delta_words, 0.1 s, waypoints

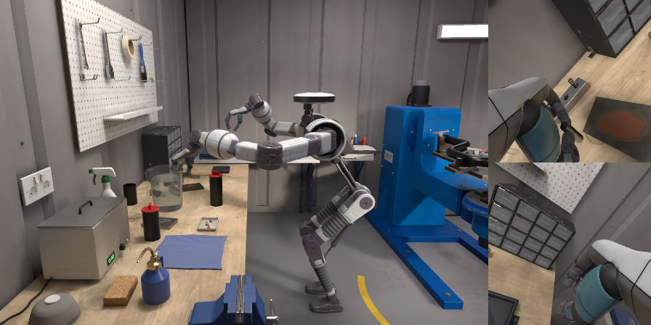R -86 299 2338, -26 96 7, -94 -27 22, 26, tips 22 35 154, 30 81 155, 6 81 154. L -353 500 1772, -3 99 -14, 97 0 -26, 2, tips 24 -41 132, 27 -71 135, 9 -55 79. Base. Camera 1472, 0 23 97, 100 1 0

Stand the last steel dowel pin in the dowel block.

R right 1 tipaway 0 close 1t500500499i500500500m500500500 L left 90 up 11 away 15 tipnear 3 ccw 5 tipleft 2 close 2t501492497i501509496m500501501 B500500500
